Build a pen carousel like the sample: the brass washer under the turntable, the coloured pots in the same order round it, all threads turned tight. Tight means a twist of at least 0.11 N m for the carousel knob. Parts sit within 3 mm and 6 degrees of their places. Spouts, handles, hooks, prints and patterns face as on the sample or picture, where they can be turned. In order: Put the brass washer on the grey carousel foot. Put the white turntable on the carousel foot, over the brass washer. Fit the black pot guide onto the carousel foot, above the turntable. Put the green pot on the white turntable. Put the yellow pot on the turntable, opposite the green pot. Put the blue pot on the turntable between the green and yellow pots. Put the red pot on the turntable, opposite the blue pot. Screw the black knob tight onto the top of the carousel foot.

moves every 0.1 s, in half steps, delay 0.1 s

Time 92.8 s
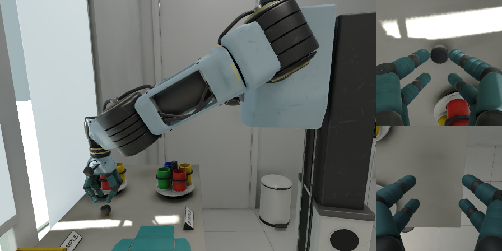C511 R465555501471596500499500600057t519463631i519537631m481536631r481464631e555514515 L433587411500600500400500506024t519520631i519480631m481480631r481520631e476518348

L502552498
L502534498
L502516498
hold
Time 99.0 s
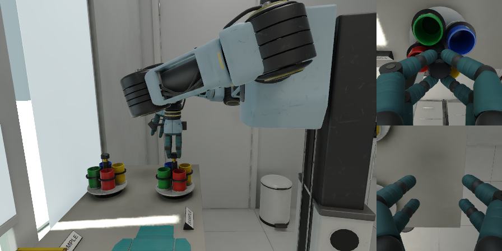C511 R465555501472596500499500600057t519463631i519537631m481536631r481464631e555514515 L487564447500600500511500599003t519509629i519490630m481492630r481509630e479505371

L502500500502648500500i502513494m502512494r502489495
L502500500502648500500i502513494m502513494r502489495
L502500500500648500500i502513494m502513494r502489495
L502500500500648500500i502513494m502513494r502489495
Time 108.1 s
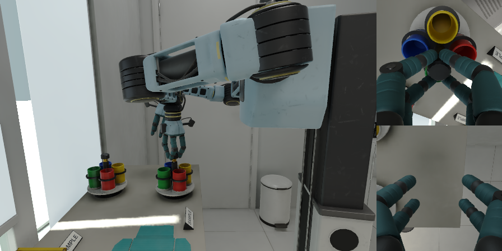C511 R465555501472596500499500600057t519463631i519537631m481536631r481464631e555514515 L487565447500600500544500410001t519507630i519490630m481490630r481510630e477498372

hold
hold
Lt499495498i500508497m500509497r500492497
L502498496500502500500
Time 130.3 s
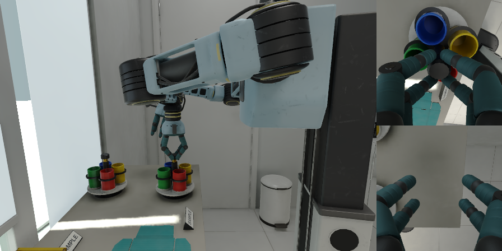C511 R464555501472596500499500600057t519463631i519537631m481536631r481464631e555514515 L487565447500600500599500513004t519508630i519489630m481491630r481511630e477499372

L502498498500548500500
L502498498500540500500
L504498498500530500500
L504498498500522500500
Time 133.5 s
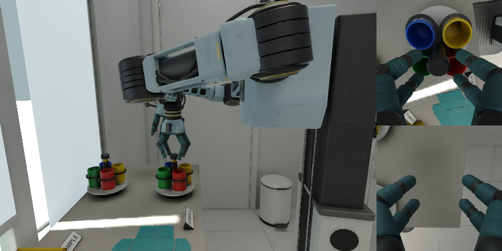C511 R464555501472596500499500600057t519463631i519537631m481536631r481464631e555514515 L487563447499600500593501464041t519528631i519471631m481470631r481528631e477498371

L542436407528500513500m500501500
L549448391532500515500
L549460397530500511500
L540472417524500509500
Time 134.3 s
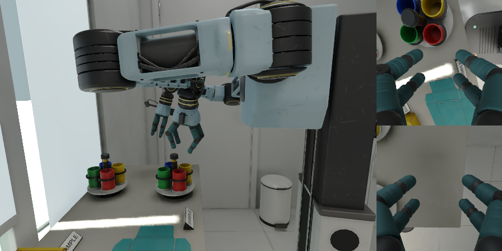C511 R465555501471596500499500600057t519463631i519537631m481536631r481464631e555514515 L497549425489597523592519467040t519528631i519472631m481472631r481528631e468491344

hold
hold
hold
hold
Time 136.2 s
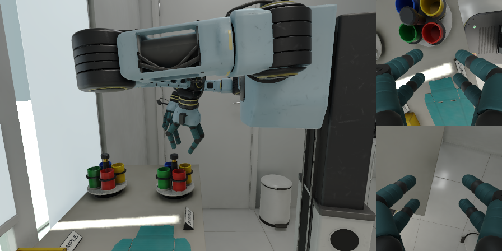C511 R475555528472596493476500597057t519463631i519537631m481536631r481464631e566503520 L497549424489597523592518467040t519528631i519472631m481472631r481528631e468491343

hold
R502496500
hold
hold
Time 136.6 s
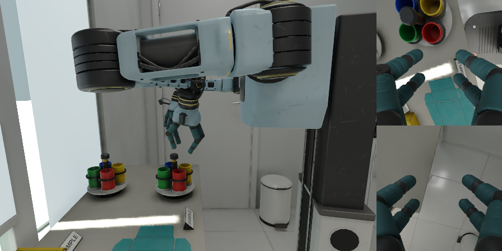C511 R476555531473596493474500596057t519463631i519537631m481536631r481464631e567502520 L497549424489597523592518467040t519528631i519472631m481472631r481528631e468491343

hold
hold
hold
hold
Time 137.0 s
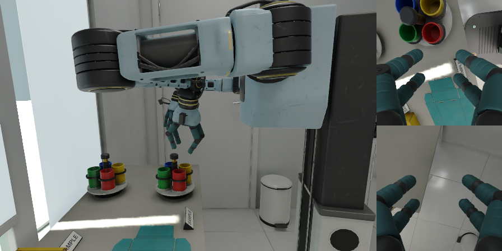C511 R476554531473596493474500596057t519463631i519537631m481536631r481464631e567502520 L497549424489597523592518467040t519528631i519472631m481472631r481528631e468491344

hold
hold
hold
hold
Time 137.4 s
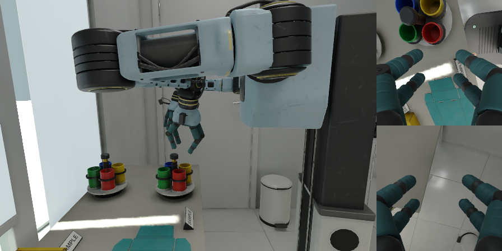C511 R476554531473596493474500596057t519463631i519537631m481536631r481464631e567502520 L497549424489597523592518467040t519528631i519472631m481472631r481528631e468491344

done
